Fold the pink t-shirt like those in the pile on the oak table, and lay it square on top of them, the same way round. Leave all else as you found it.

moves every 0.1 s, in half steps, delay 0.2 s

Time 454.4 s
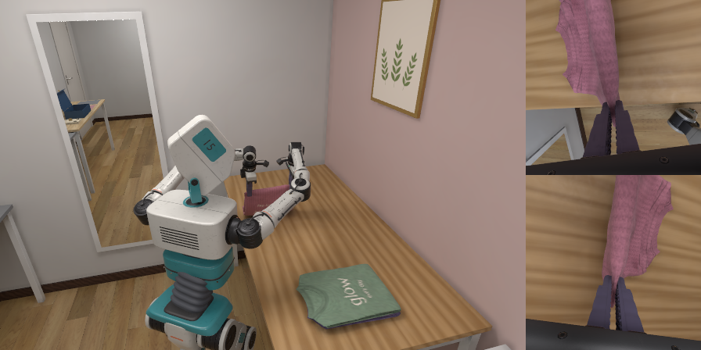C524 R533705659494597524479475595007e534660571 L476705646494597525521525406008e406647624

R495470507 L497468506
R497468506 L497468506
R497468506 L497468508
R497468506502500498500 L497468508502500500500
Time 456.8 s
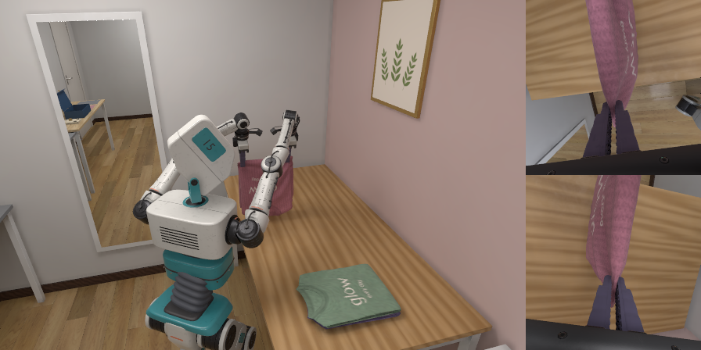C524 R527664658496596529486471595007e509638577 L469664649496596529515530406007e406631613

R479490468500512500500e559500461 L477488490500512500500e465482503
R473490463500512502500 L474490488500512500500e461480504
R472492459500512502500 L472490485500512500500e457478501
R470490457500512502500 L472490483500512500500e457480503
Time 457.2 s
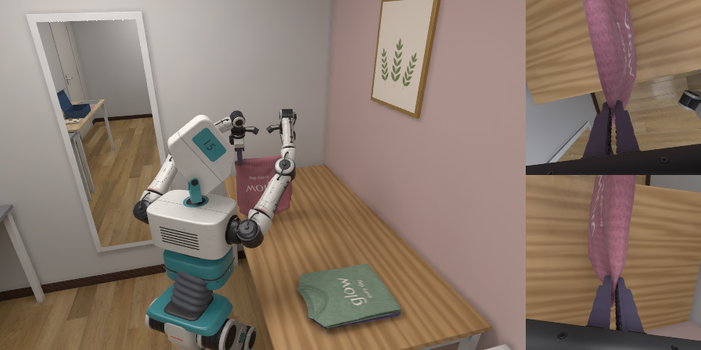C524 R523661653499595530494470595007e523638569 L465661647498596530506530405007e398627614

R469492455498512502500 L470492483500512500500e456486507
R469494453498512502500 L468494483500512502500e457488503
R469494453500512502500 L468494483500512502500e456482495
R471496453500510502500e518486464 L471496481498512500500e456484495
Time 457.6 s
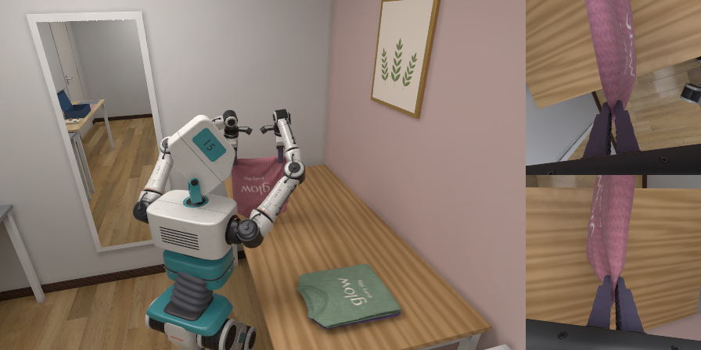C524 R517659643501595530503470595007e530637562 L459659644501595530498530405007e388623614

R471498453498510500500e511484467 L471496481498512500500
R470498457498512500500e509484469 L470498483500510500500
R472498459498510502500e505480468 L473498481500510500500
R472498457498510502500e507486469 L475498478498510502500
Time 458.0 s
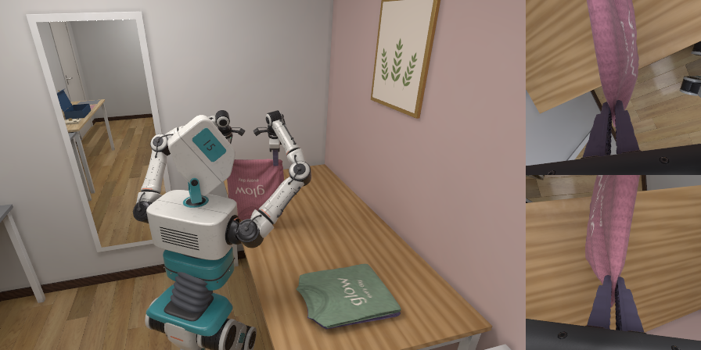C524 R510659633504595530511470595007e534634554 L452659640503596529489530405007e379621614

R473500455498510502500e506490477 L475500478498510502500
R474500457498510502500e504486474 L475500478498510502500
R474500457498510502500e501480470 L477500476498510502500
R474498457498508500500e498482471 L478498472498510500500
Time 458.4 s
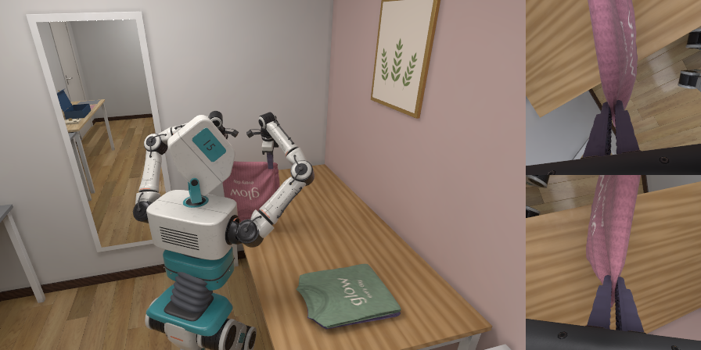C524 R504659623506596529518471594007e535631548 L447659635505596529482529406007e372621615

R474500457498508500500e500488478 L478498472498508500500
R474500457498508502500 L480500474498508502500
R474500457498508502500 L482500475498508502500
R476498460498508502500 L482500475500508500500
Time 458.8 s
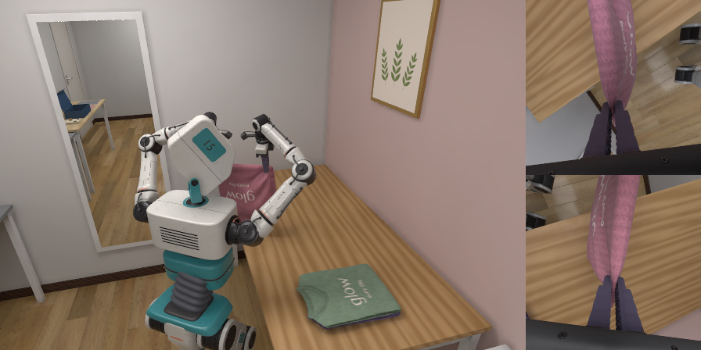C524 R499659614507596527524472593007e535628543 L442658630507596527476528407007e367621615

R476498460498508502500 L480500474500508500500
R478500462498508500500 L482500475498508502500
R479500464498508500500e497488483 L484500475498506502500
R479500464498506502500e497488481 L484500475498506502500
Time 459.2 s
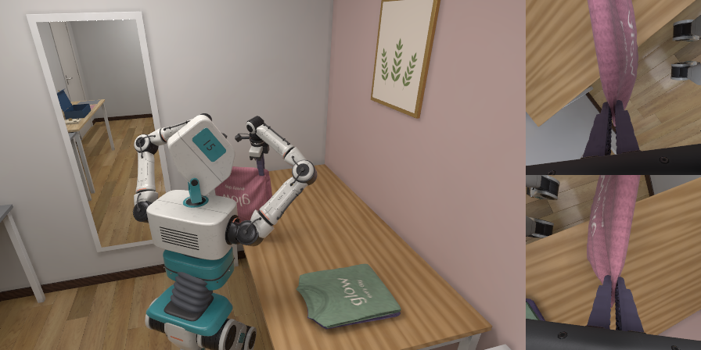C524 R493658605508596526530473591007e535627540 L438659624509596526470527409007e362621615

R479500464500506502500 L484500475498506500500
R481500467500506500500 L485498477500506500500
R482498471498506500500 L487500480500506500500
R487500480 L490500486
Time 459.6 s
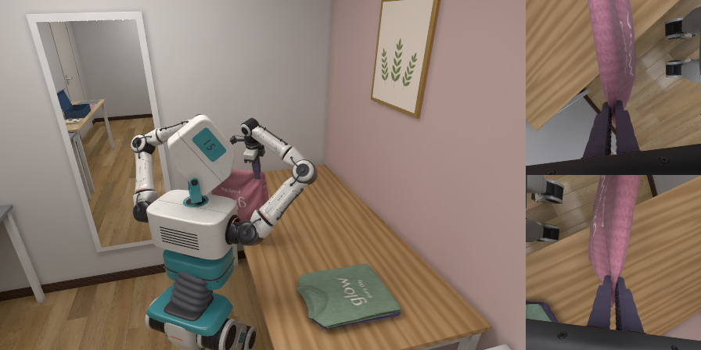C524 R489659598509596526534473590007e535625536 L434659619509596525466526410007e359621614

hold
hold
hold
L500500500500502502500
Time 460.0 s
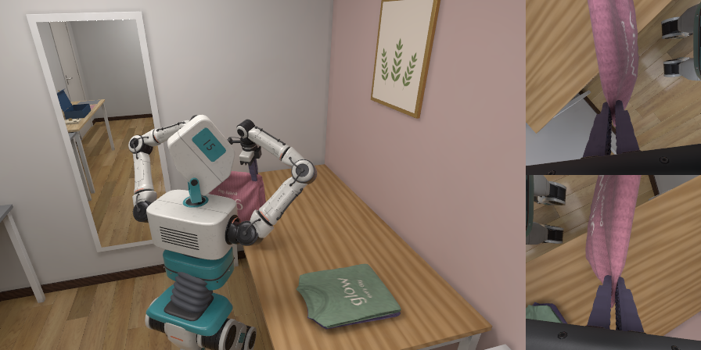C524 R487659594510596524536474590007e534624535 L433659616510596525464527410007e358621614

hold
hold
hold
hold
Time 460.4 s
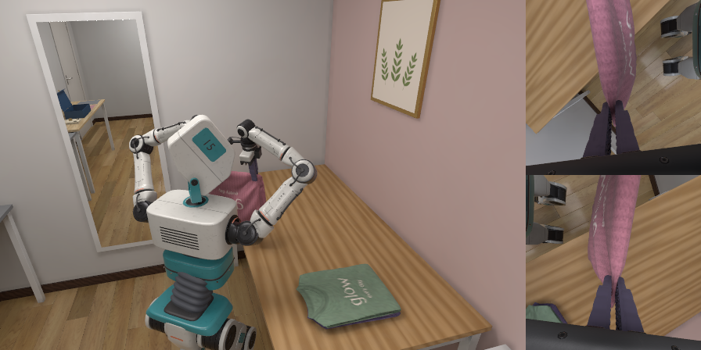C524 R487659594510597524536474590007e534624535 L433659616509597524464526411007e358621614

hold
hold
hold
hold
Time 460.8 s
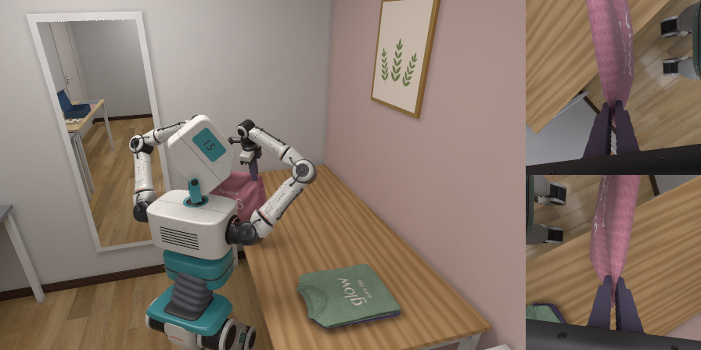C524 R487659594510596524536474590007e534624535 L433659616509597524464526411007e358621614

hold
hold
hold
hold
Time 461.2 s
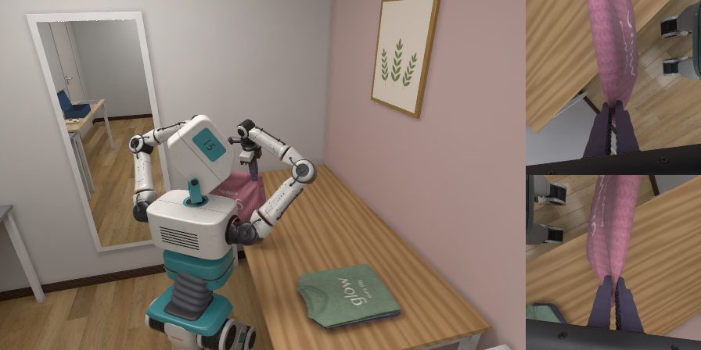C524 R487659594510596524536474590007e534624535 L433659616509597524464526411007e358621614

hold
hold
hold
hold
hold
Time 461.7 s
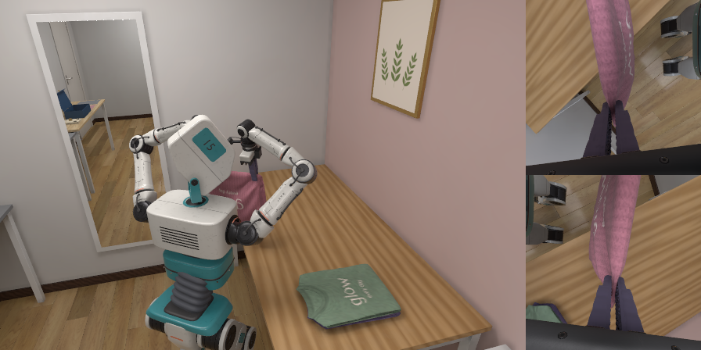C524 R487659594510596524536474590007e534624535 L433659616509597524464526411007e358621614

hold
hold
hold
hold
B493500500
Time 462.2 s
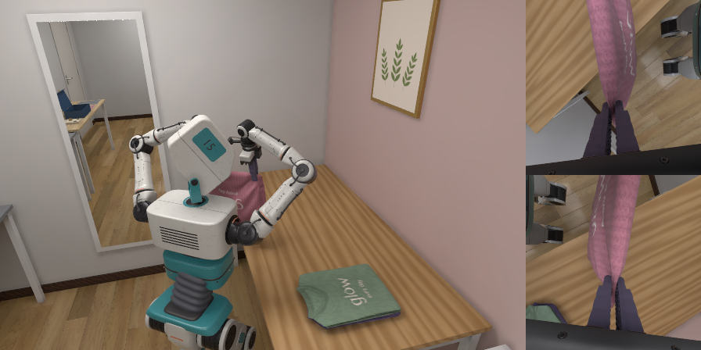C524 R487659594510596524536474590007e534624535 L433659616509597524464526411007e358621614

B480500500
B466500500
B454500500
B446500500
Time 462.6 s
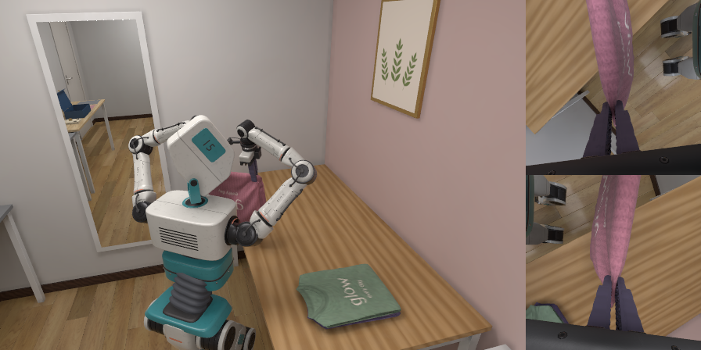C524 R485659590510597524536474590007e531624528 L431659612509597524464526410007e355621607

B441500500
B440500500
B442500500
B447500500
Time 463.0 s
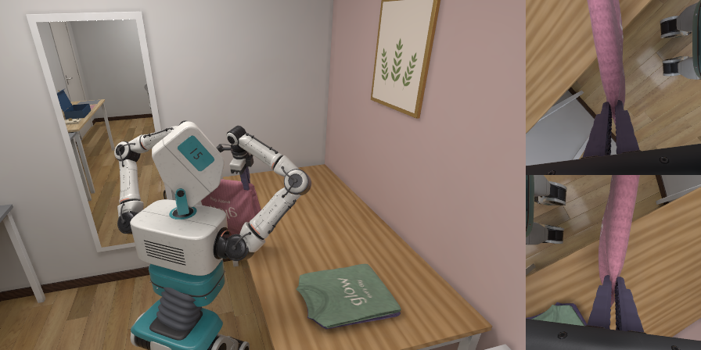C524 R476659567510597524536474590007e522624505 L422659589509597524464526411007e346621584

B456500500
R502500502 B468500500
B482500500
L501502504498500500500 B495500498
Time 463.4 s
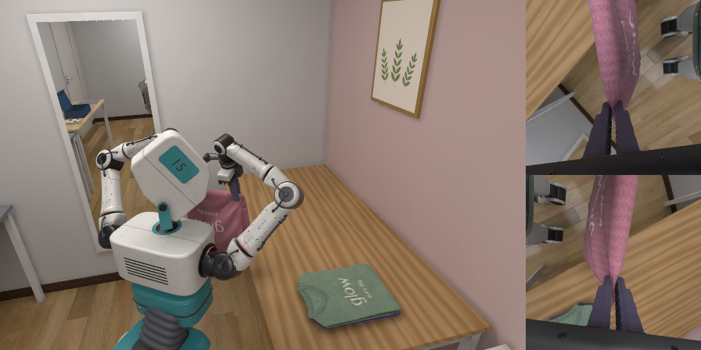C524 R467658546510596525536473589007e514624487 L413658568509596525464526411007e338621565

B500500493
B500500484
B498500473
B496500463
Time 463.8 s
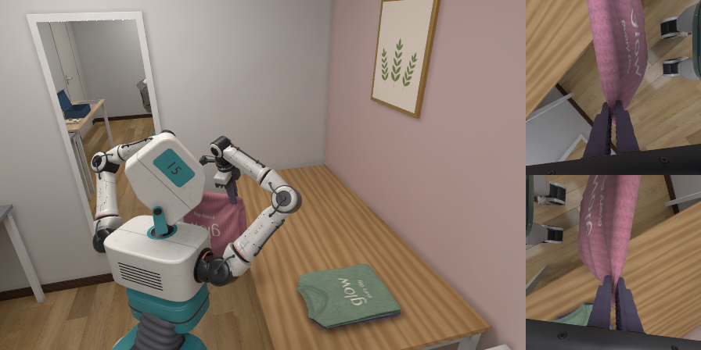C524 R468659544510597524537474589007e514624483 L414659567510597524463526411007e339621565

L502500500 B495500455
R500500498500502500500 B495500447
B494500440
L502498498 B493501434
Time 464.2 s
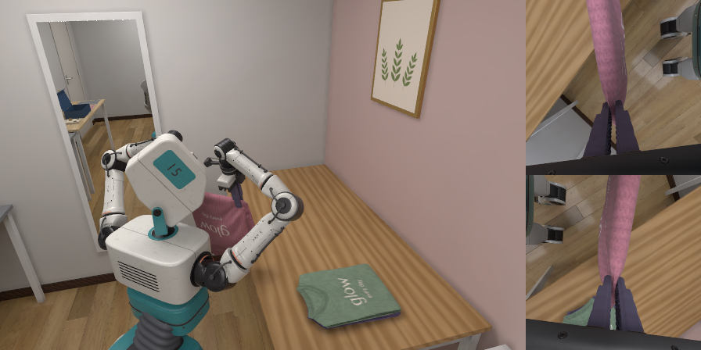C524 R474659534513596523548474584007e513624466 L423659563513597522452526416007e351621571

R500498498 B493501429
R500498498 B493500425
B493500422
B493501420
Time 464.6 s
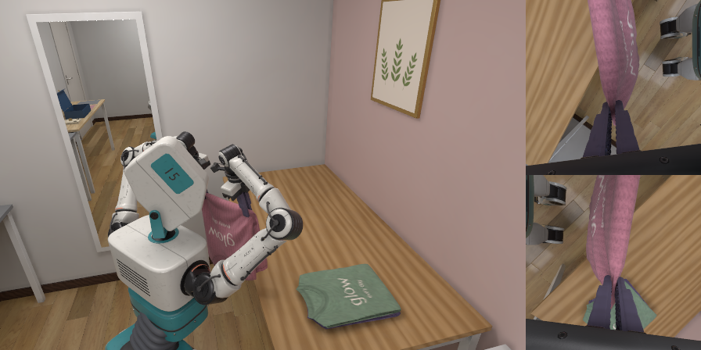C524 R482658514518596519564474572007e506624440 L439658554517597519436526428007e371621577

B493501420
B493501421
L500500500 B493500423
B494500426
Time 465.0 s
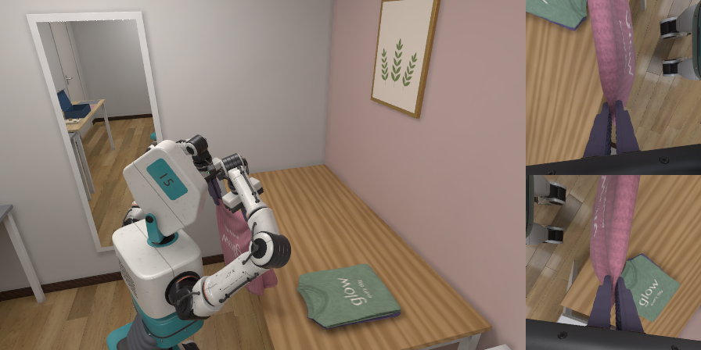C524 R487659491522596515580474554007e492624413 L455659539521597515420526445007e394621579

B494500431
B494501437
B495501444
B496500451
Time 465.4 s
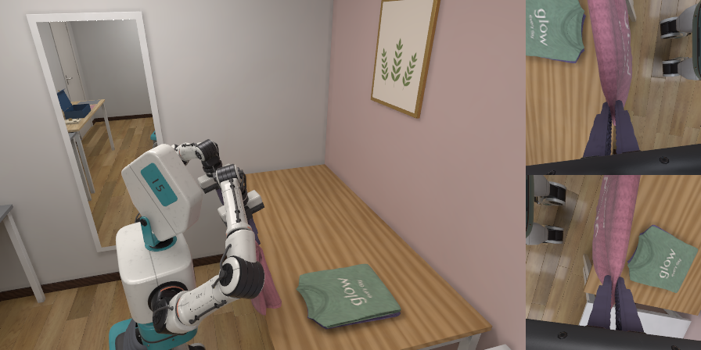C524 R487659469524597510590474536007e475624392 L466659523524597510410526464007e414621575

R502500502 B496500460
B497500469
L498500502 B498500478
R500500502 B499500488
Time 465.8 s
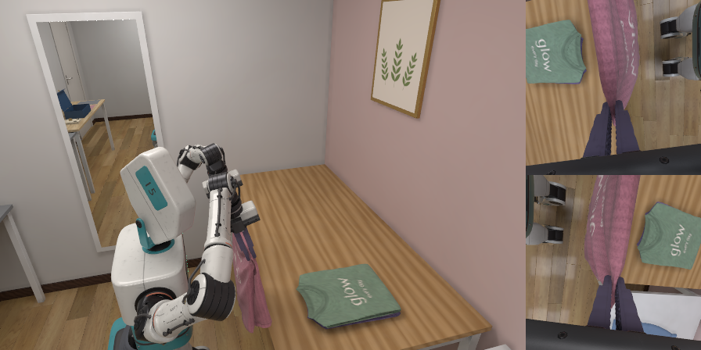C524 R484659455525597506594474523007e463624382 L470659512525597506406526477007e425621571

L500500502
hold
hold
hold
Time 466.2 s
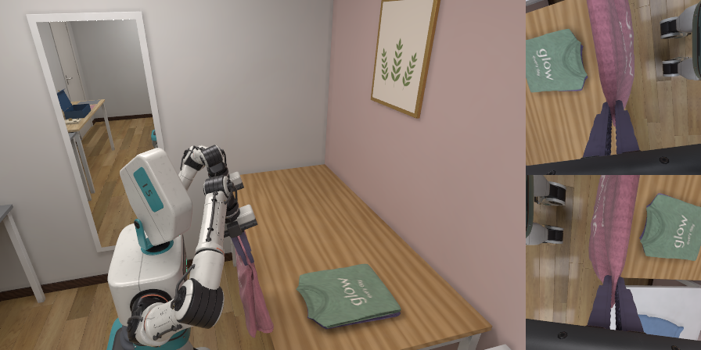C524 R483659453526597505594474520007e461624381 L471659510525597505405526480007e427621571

hold
hold
hold
hold
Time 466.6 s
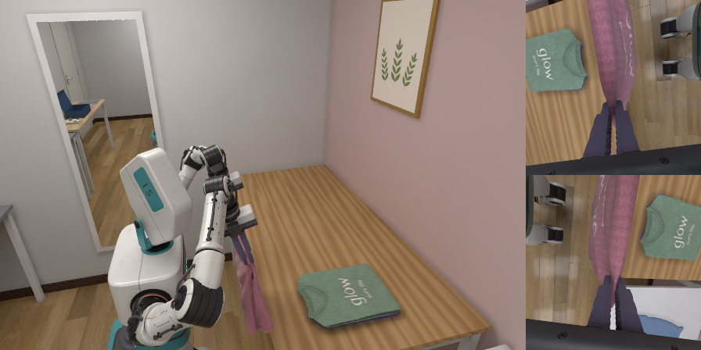C524 R483659453526597505594474520007e461624381 L471659510525597505405526480007e427621571

hold
hold
hold
hold
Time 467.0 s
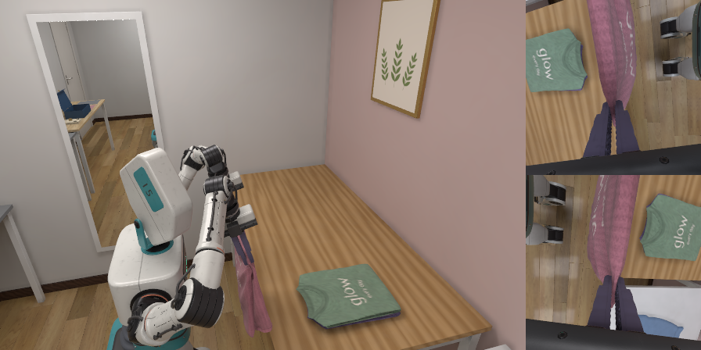C524 R483659453526597505594474520007e461624381 L471659510525597505405526480007e427621571

hold
hold
hold
hold
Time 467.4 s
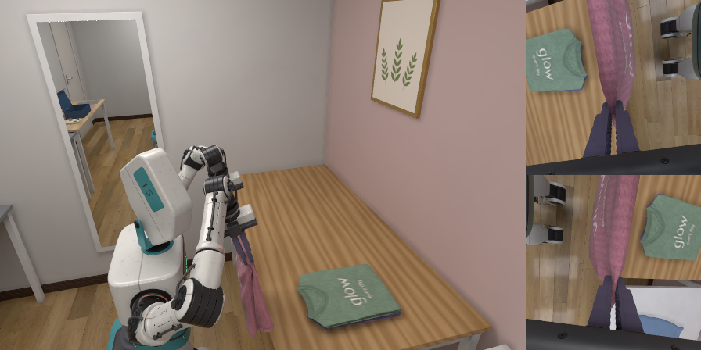C524 R483659453526597505594474520007e461624381 L471659510525597505405526480007e427621571

hold
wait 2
B503500500
B513500501
B527500502
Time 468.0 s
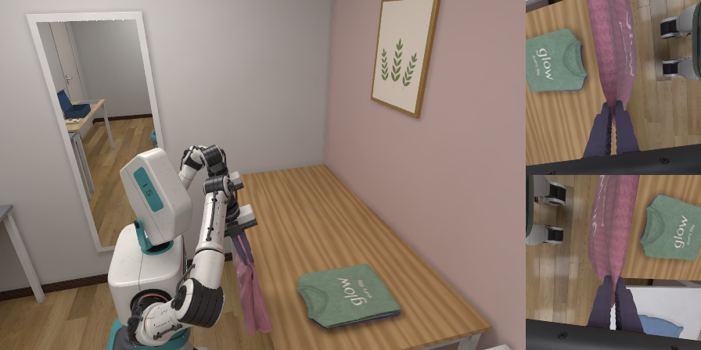C524 R483659453526597505594474520007e461624381 L471659510525597505406526480007e427621571

B540500502
B550500502
B557500503
B560500503
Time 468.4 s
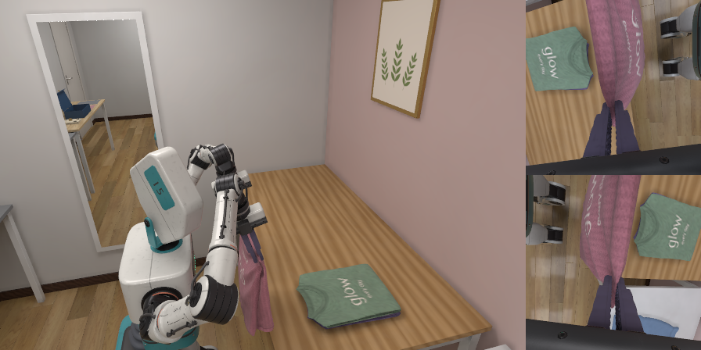C524 R496659456526596505594474520007e477624385 L483659513525597506406526479007e442621575

B560500503
B556500503
B549500502
B539500502
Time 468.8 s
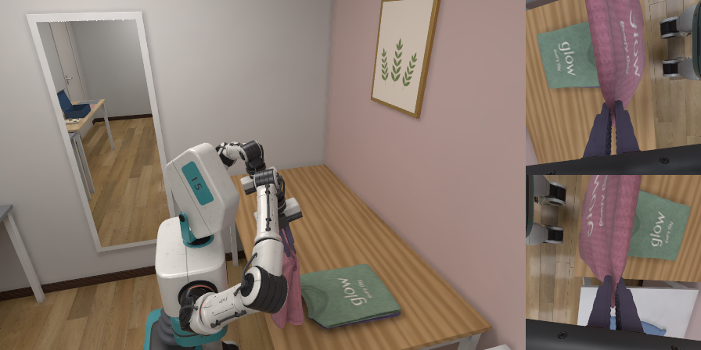C524 R522659462525597505594474521007e503624391 L509659520525597506406526478007e467621580

B526500501
B512500501
hold
hold
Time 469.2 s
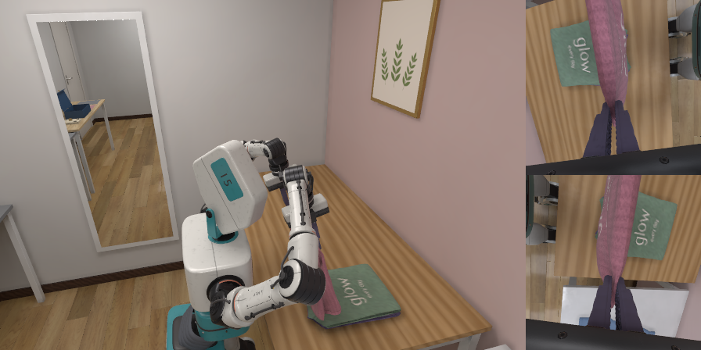C524 R537659466525597505594474522007e516624394 L524659524525597506406525478007e479621583

hold
hold
hold
hold
